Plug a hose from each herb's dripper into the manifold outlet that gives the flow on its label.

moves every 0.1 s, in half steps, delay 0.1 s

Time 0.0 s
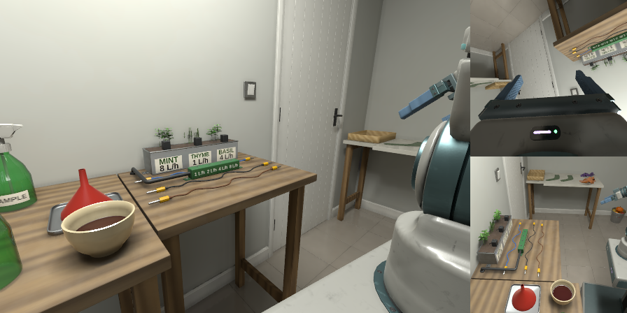C514 R610509371482560578402486488110e557422291

hold
B505500500
B518500500
B533500500
B540500500
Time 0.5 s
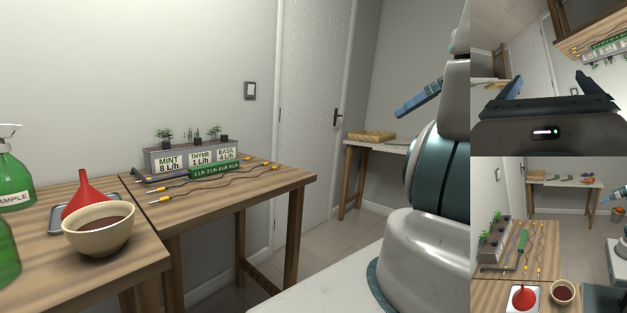C514 R608509375482560578402486488110e556422294

B536500500
B523500500
hold
hold
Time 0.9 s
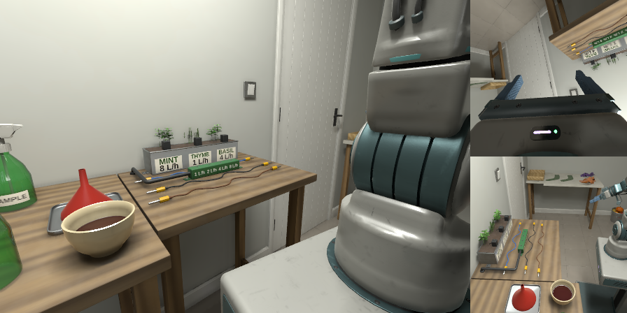C514 R601509388482561577402486488110e549422307

hold
hold
hold
hold
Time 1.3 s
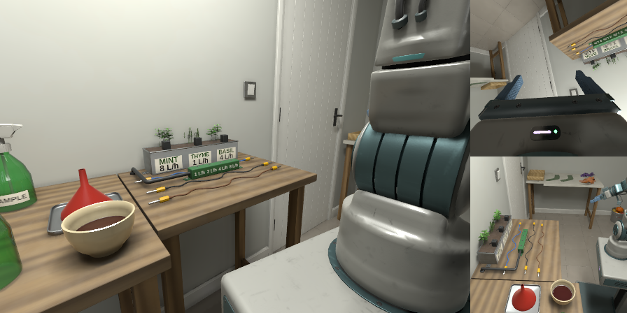C514 R602509387482560578402486488110e549422307

R471502529500482477460
R441506560501462454460
R427510572501446442460
R428512573501438434460
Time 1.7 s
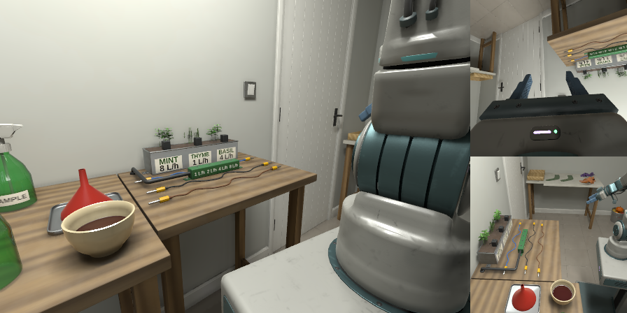C514 R593510395481564574405508469056e548422306

R434514568501432432500
R436514560503430432500
R442516556505428435500
R445516553504428437500
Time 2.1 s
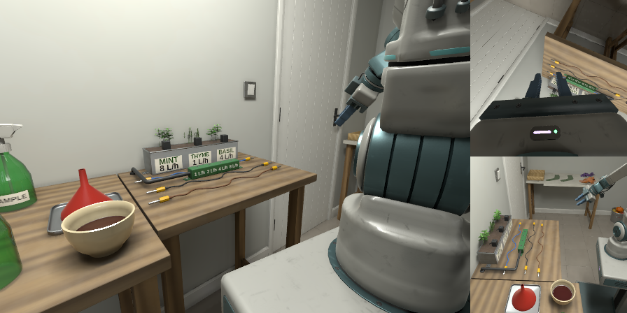C514 R578514411481575564456551426030e552422310

R448520549504426438500
R450520548505426441500
R453520547506424443500
R455520545506424443500
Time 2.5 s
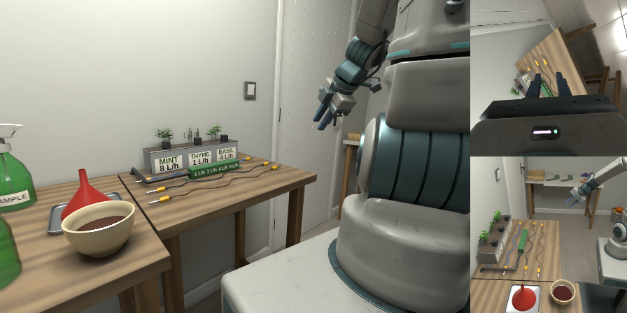C514 R568517420482581556518559421030e555422316

R458522544507424442500
R456522543506424443500
R456520543506422443500
R460520544504422443500
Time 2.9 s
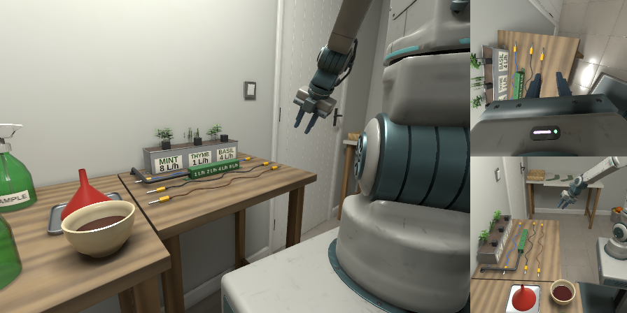C514 R558522430487585551579540454030e559422326

R460520544504424443500
R460520544504424443500
R462518545505424441500
R461518547503424440500
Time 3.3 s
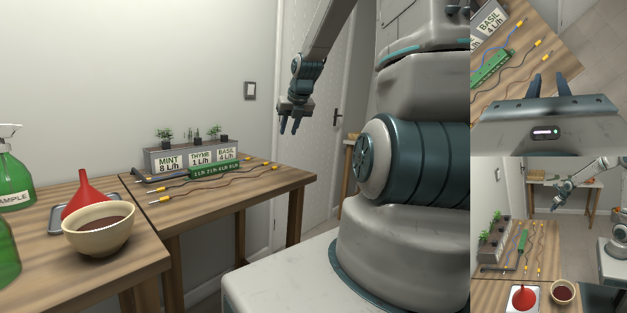C514 R548527441497588548598494517030e559426341

R459518548501426440500e485520556
R461518549499426439500e481522557
R462516551498426437500
R457516552494428436500
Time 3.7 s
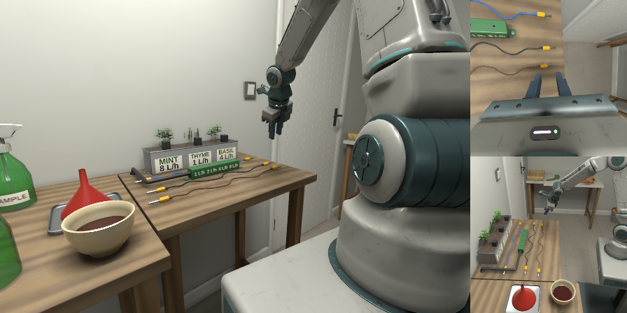C514 R540531451508587548569460561030e556429350

R455518553490430435500
R454520555488432434500
R453520559486434433500
R450522562482436432500
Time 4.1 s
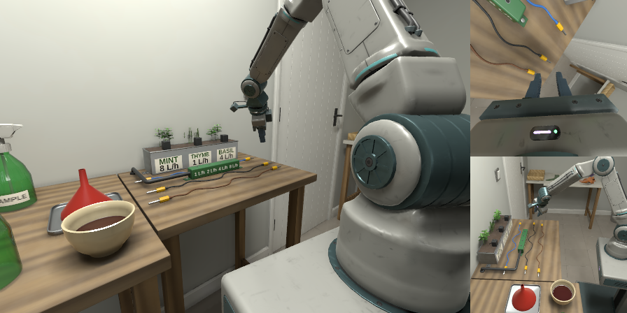C514 R529536464526582550495449586030e546439368

R447526568479438431500
R444530571476442432500
R445534567474450440500
R450536562475458449500
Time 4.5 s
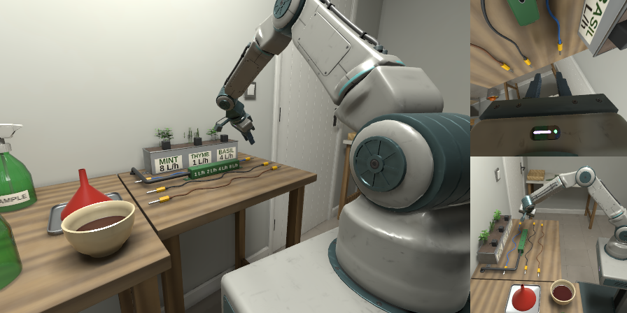C514 R518541478542575551444477580030e537452380

R465538548483472466500
R478536531491484481500
R492522514
R497508503501498498500
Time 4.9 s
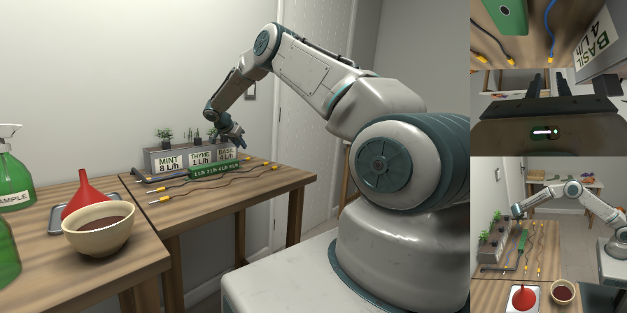C514 R512549487549571551428500569030e527468390

hold
hold
R502500501
R502500501
hold
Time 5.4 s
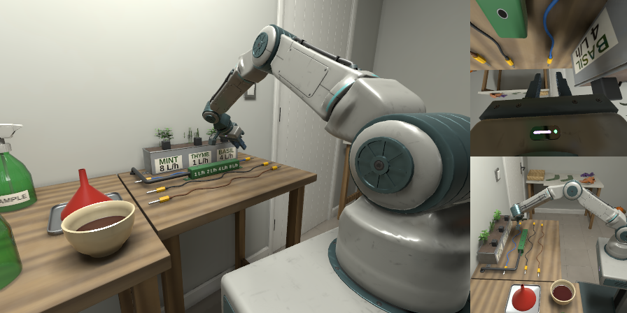C514 R512550487549571551428500569030e527469391

hold
R508522515
R515544527
R519556535
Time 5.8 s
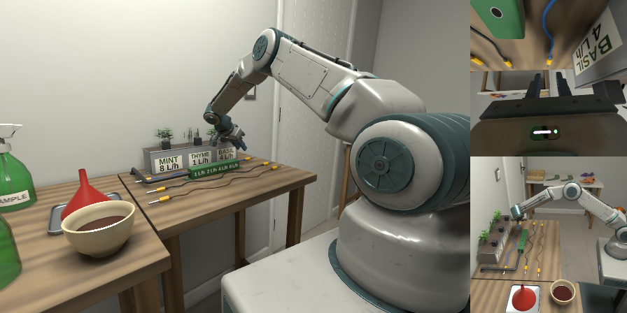C514 R513554490549571551428500569030e527473393

R518550532499498502500
R517542526
R516534517e509530517
R509524511
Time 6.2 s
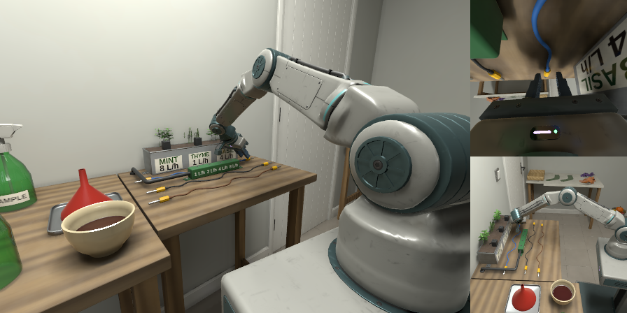C514 R517564495548571551427500569030e528482398

R507514506
hold
hold
R500500500500500500470
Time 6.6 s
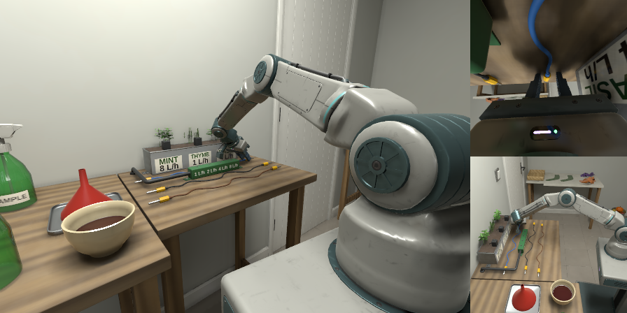C514 R518566496548571551427500569030e528483398

hold
hold
hold
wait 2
R512492510
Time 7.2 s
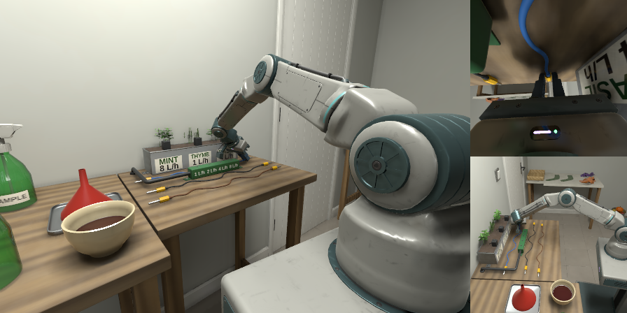C514 R518566496548571551427500569013e528483398

R522484523
R532480532
R535474535
R529452529500504506500
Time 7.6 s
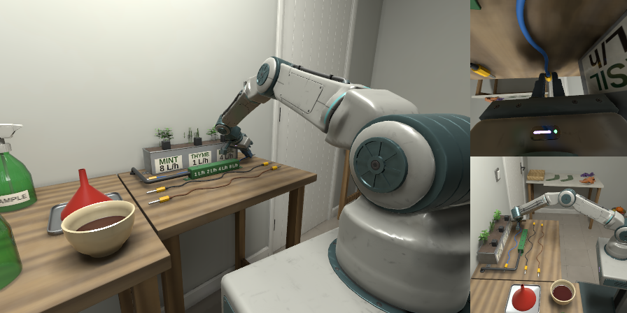C514 R524562503548571551427500569013e532485400

R518432516500510515500
R507430498500520529500
R493442481498530541500
R486452475498534548500
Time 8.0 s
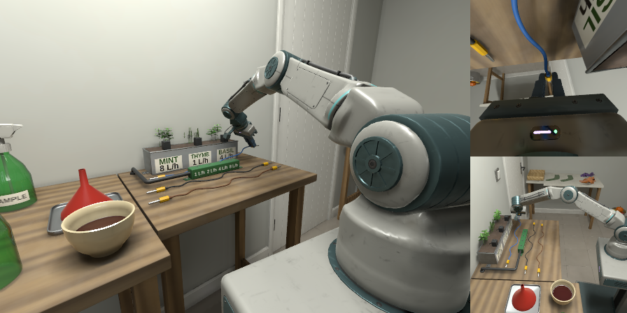C514 R526549504542578546436489576013e536481399

R481460473498534549500
R476464474497534551500
R473466478497534551500
R472466481498534549500
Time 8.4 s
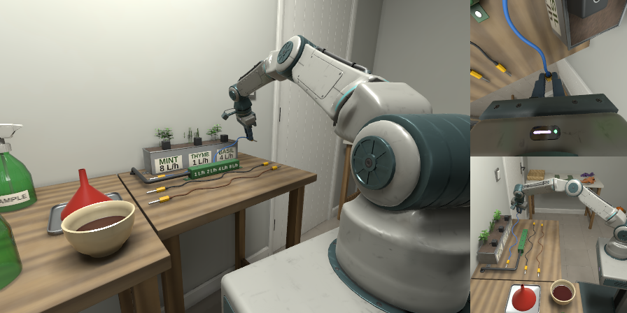C514 R521540498520591537466471590013e543473397

R471468485498534549500
R468468488498534549500
R467466490498534549500e544482492
R464464494500534550500
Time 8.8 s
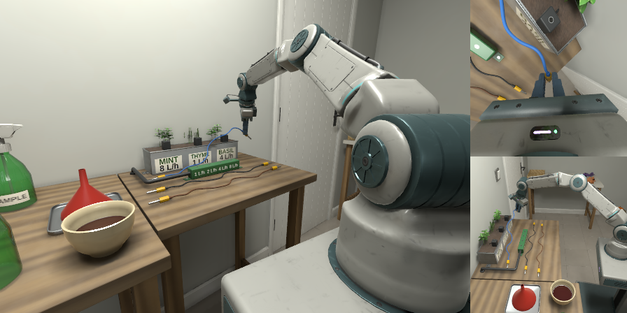C514 R515533495495594534503466594013e551468395

R463466497500534550500
R460466501497534551500
R460464503497534551500
R459462505500532550500
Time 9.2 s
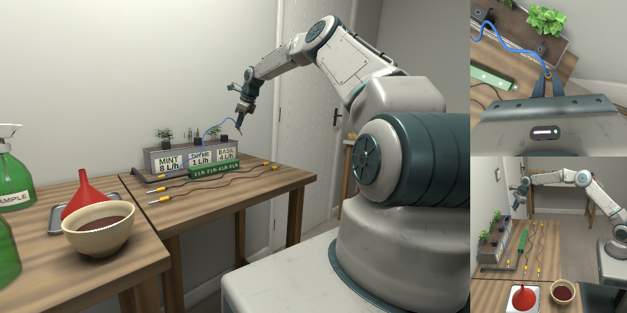C514 R506525495469587537539476589013e559464393

R454462507500532548500
R451468511498528541500
R452478513498524535500
R461496513499516525500
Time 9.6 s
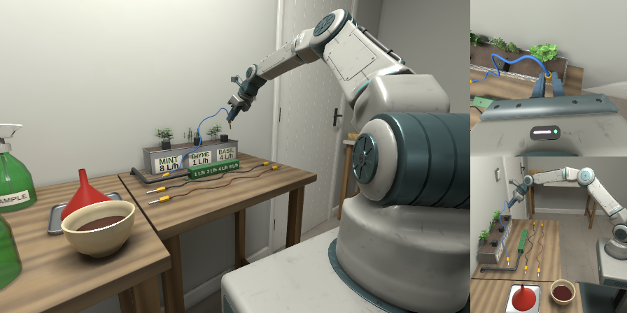C514 R496518497452574546564494577013e563462391

R471512512500508515500
R485514508500504506500
R494510500
hold
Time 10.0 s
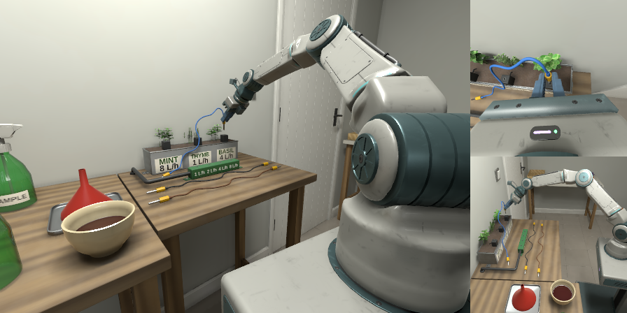C514 R491520499448570549569500573013e562464393

hold
hold
R500500500
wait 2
R502514501502500501500
R503526503
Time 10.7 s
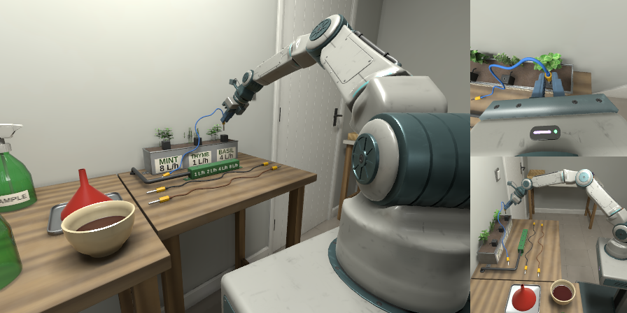C514 R491520499448569549569500573013e561464393

R503528503
R500520500
R501516498
R500516500
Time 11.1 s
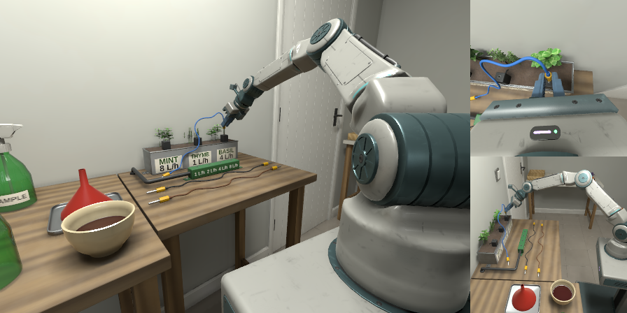C514 R491525499447569550569500573013e562466394

hold
R500504500
hold
hold
R502516501
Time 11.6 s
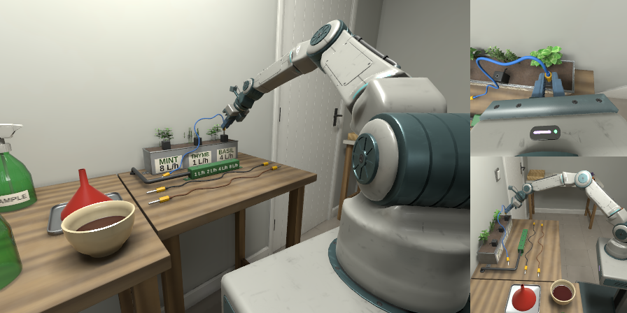C514 R491527499447569550569500573013e563466394

R502530501
R500542500
R499548502
R501554502
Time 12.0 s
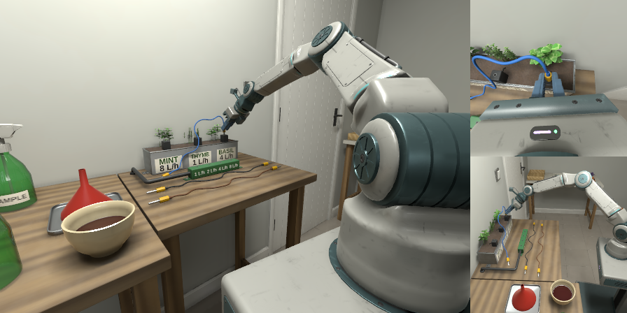C514 R491529499447567551569499573013e563467395

R501560502
R499558502
R499546502
hold
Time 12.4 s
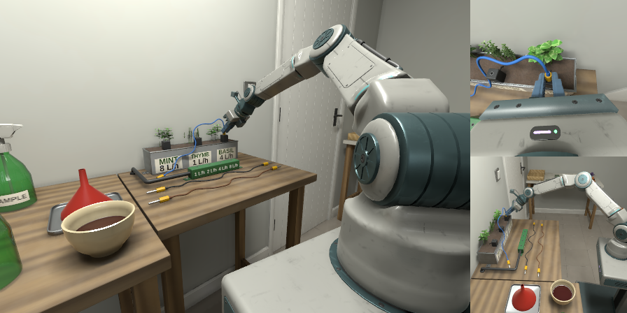C514 R491532499446566552569499573013e564469396

hold
hold
R499526502
R499512502
R499502502
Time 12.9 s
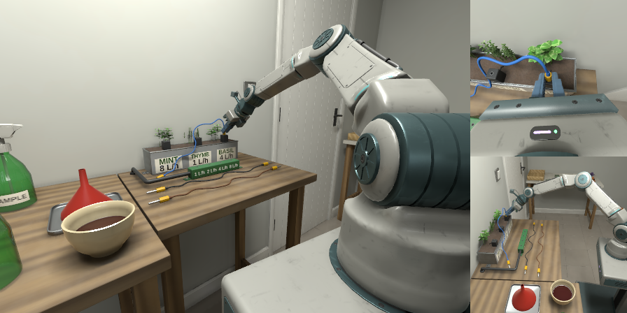C514 R491532499446566552569499573013e564469395

R500496500
hold
hold
R501496502501500498515
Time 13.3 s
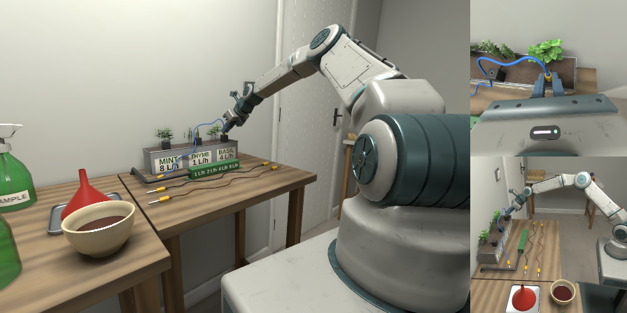C514 R491532499447569550569500573013e563468395

R503496497500500500528
R513480469496502499500
R523466438490508499500
R505478414475520501500
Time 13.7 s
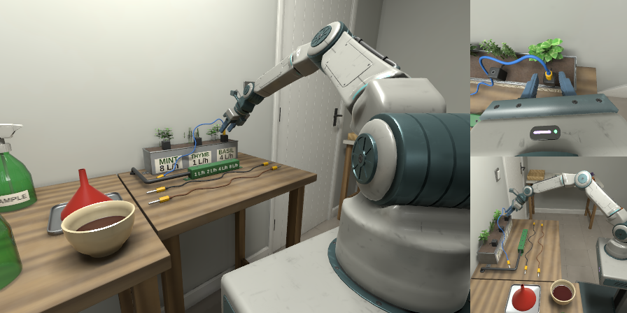C514 R492530497448570549569500572041e564465393

R477508408457532504500
R462524416449538504500
R461524426447540503500
R461524434447538503500
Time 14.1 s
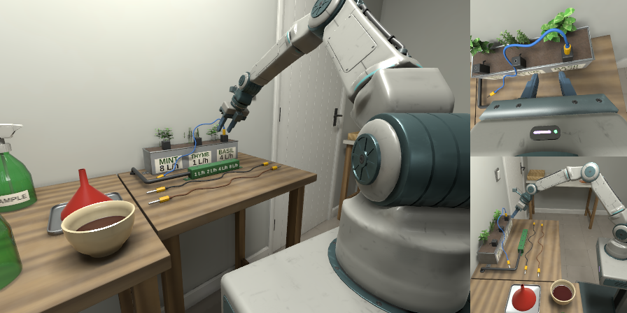C514 R490530478456581539582519554041e557452383

R459524440447538503500
R458524444449538502500
R457520448449538502500
R454520451449538504500
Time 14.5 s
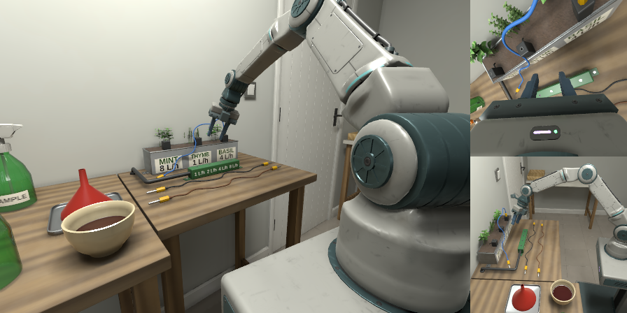C514 R481535465462591517592535516041e546452383

R453522453449538504500
R451520454449538504500e473540528
R448518457449540504500
R445520459449540504500
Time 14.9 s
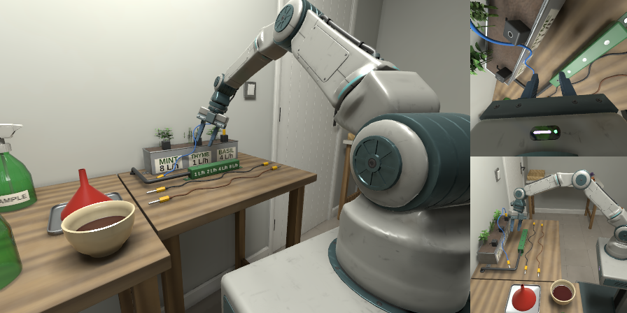C514 R471539454461592492590536475041e538459387

R439520459449538504500
R437524460449538504500
R434526462451538504500
R435530464455534503500
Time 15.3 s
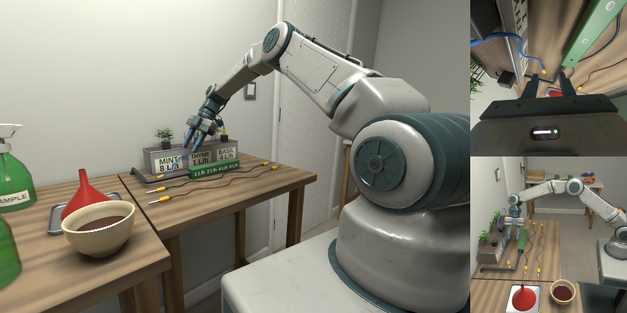C514 R458544445453583471576521438041e532469392

R441534468462528503500
R455540476474520503500
R469536485487510502500
R484522491493504502500
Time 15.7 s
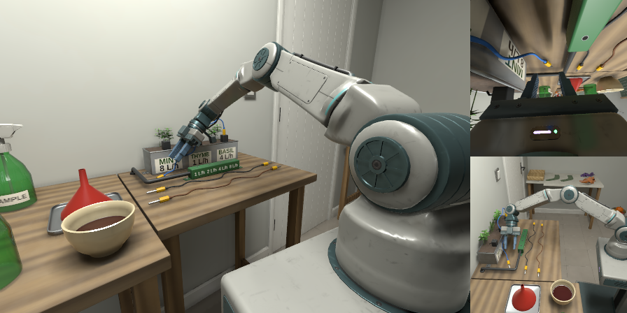C514 R445551439444572459560502420041e527478396

R496508499
R502502501
hold
hold
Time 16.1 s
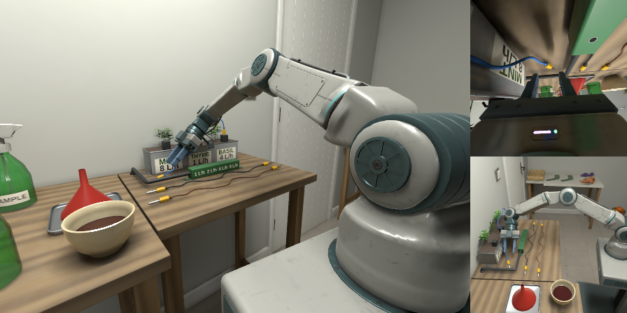C514 R443554438443571458559500419041e526481397

hold
R481514486510496488500
R464530473519492478500
R466534473513494483500
R481530486
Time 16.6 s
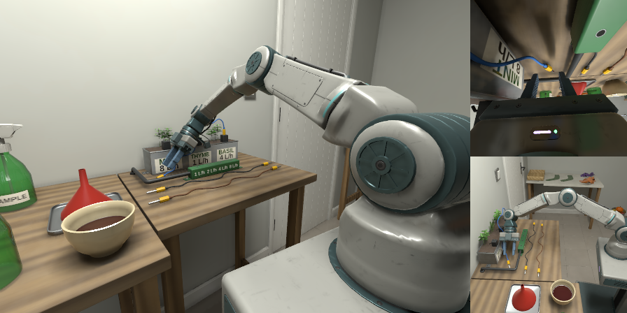C514 R438558434451579462562501422041e519480393

R492530493
R488528490
R490522491
R495512496
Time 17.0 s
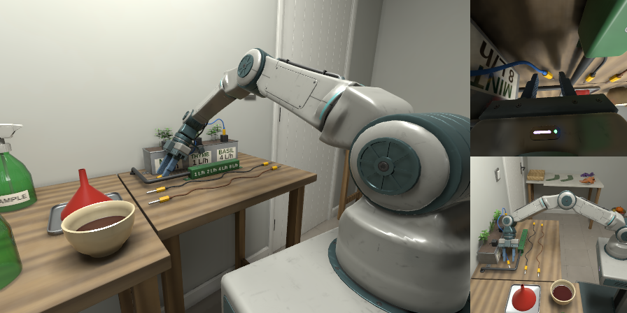C514 R436564432452580463562500421041e517482393

R498506499
hold
hold
R500498500500500500460
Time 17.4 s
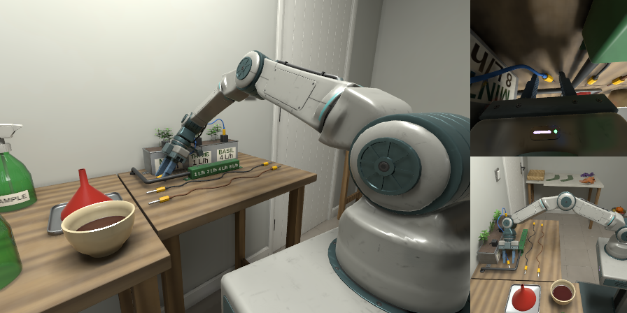C514 R435566432452580463562500421041e517483393

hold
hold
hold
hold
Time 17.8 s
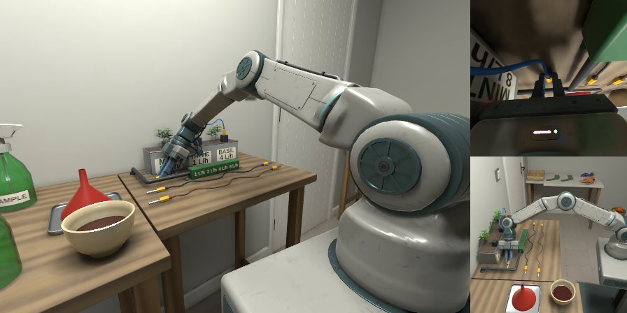C514 R435566432452580463562500421014e517483393

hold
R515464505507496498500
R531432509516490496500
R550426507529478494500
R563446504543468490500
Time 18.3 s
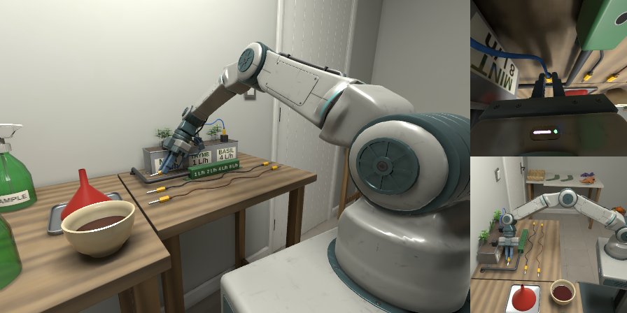C514 R438558433454582466565504424014e518476391

R565460505548464487500
R563466506550464488500
R560472509550464488500e525430449
R557474511548464487500e525436449
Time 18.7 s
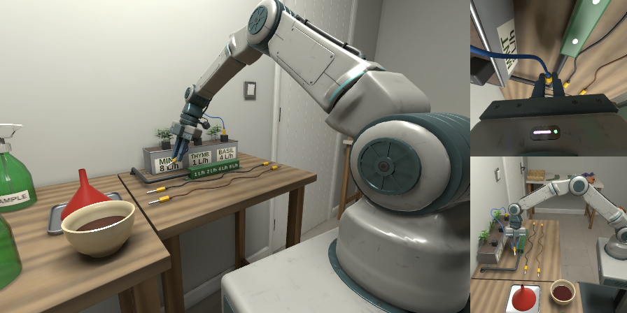C514 R452549434468594486582521447013e524458381

R555476512548464487500e522442448
R554478516550464488500
R553478518550466488500
R554478522549466489500
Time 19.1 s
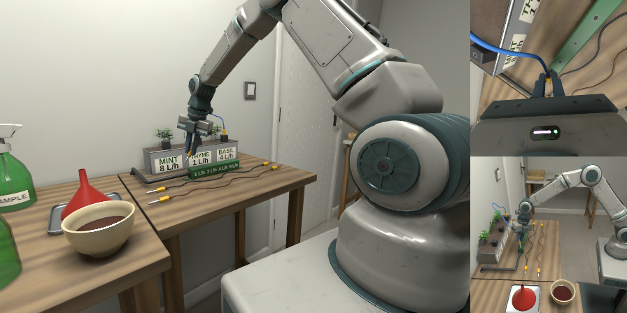C514 R464543436477596514595526481013e529445370

R552480528547464489500
R555480533548464487500
R555482539550466488500
R554488543547468489500
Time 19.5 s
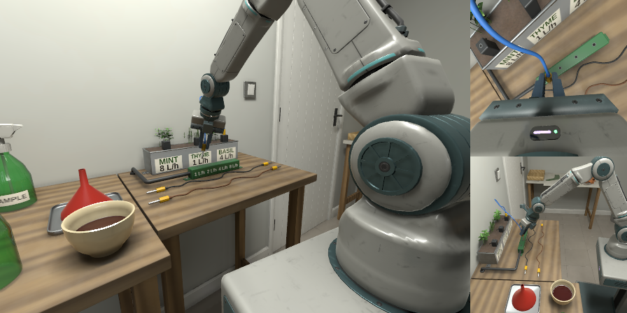C514 R476539442477588542597518516013e533437360

R549498546543470490500
R543506544536474492500
R529518536524482495500
R517526528513492498500
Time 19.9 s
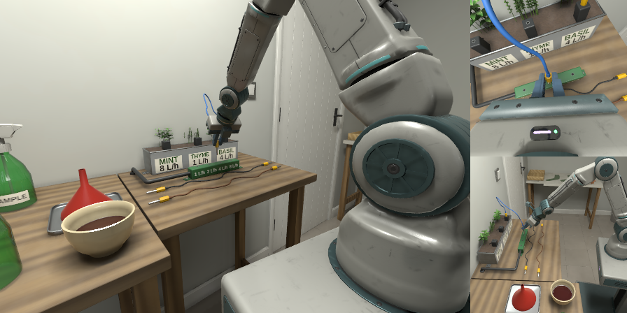C514 R487538451471573562591501541013e529435355

R508522517507496498500
R501512504
hold
R500502500
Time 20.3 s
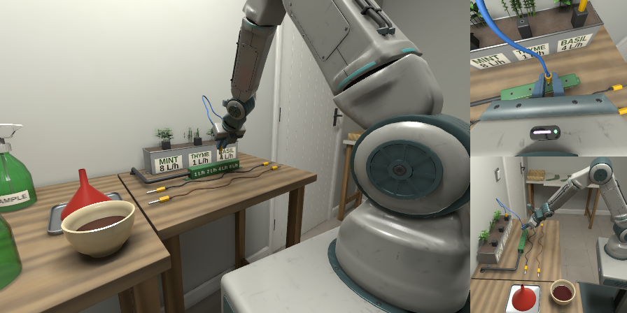C514 R489543455469569565589497545013e524439357

hold
hold
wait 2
R499512498503500505500
R499520496506500508500
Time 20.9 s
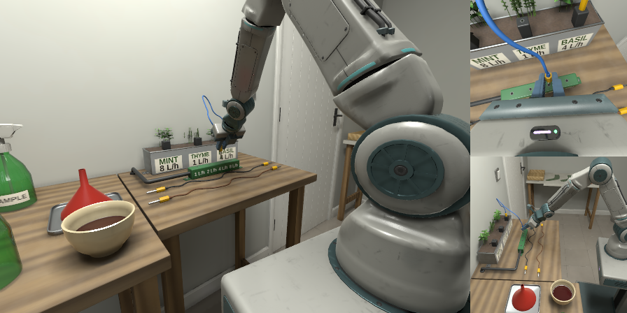C514 R489543455469569565589497545013e524439358

R499520498
R501516498
R502516499
R500516500
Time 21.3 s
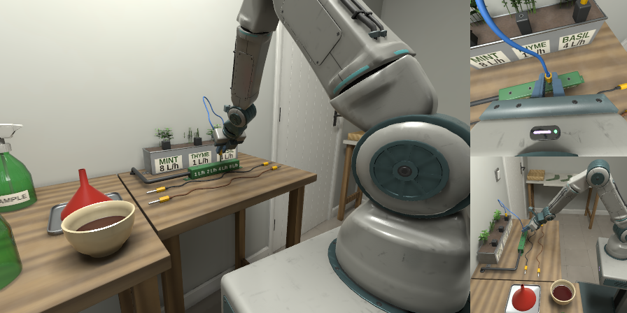C514 R489547455467566567589499545013e520441358

R500512500500502500500
hold
hold
R500516500
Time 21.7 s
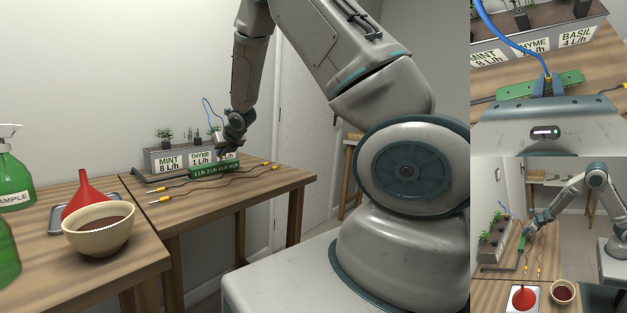C514 R489549455467566568590499545013e518442359

R500530500
R500540500
R500542500
R499550502
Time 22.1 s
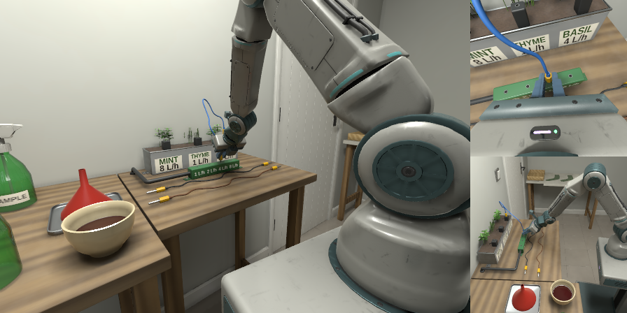C514 R489552454466565569590499545013e515444360

R500544500
R500540500
hold
hold
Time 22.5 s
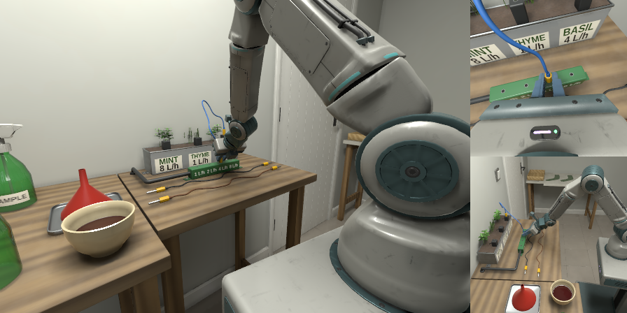C514 R489554455465563570590500545013e513447362

R500526500
R500512500
R500502500
R500496500
